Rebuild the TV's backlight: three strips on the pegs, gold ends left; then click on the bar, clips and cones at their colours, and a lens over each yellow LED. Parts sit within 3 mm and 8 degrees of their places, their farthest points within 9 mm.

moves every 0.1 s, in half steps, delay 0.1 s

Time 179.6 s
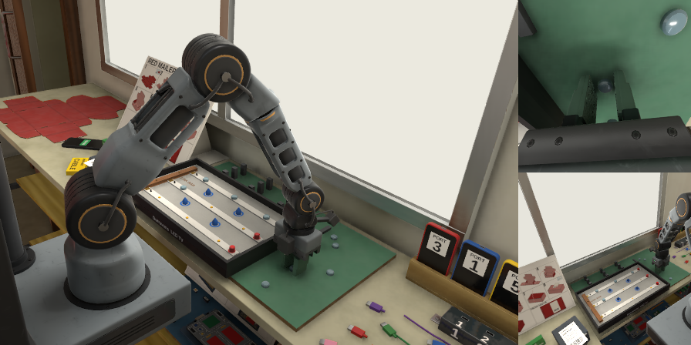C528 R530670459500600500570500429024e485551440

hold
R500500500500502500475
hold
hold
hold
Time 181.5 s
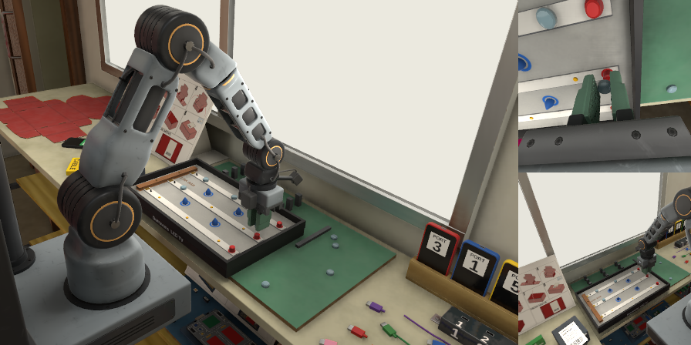C528 R505655483501600500570499428016e464540446

R418502578
R418504578
R418506578
R423508575
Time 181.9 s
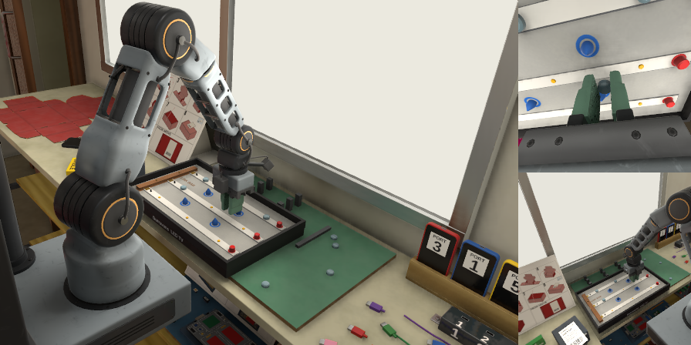C528 R488656500501600500570499428016e458541453

R439512559
R459516540
R480512519
hold
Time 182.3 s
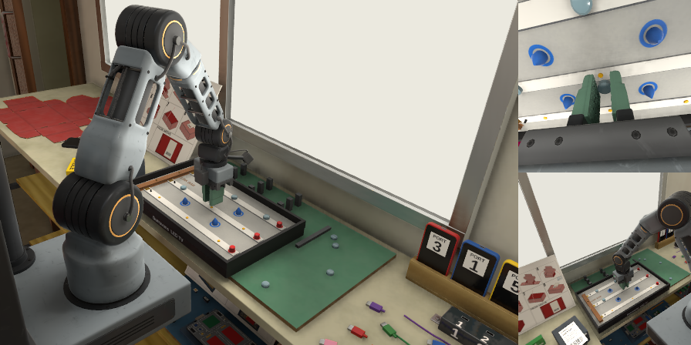C528 R478658508501600500570500428016e455543458

hold
hold
R501512502
R503524503
R502522501
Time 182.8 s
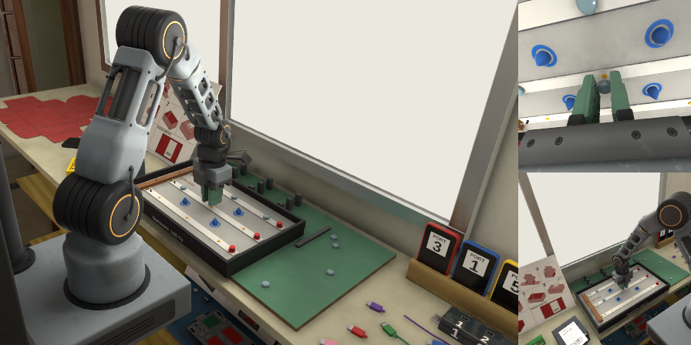C528 R478660509500600500570500428016e456545461

R502514501
R500514500
R500516500
R500518500
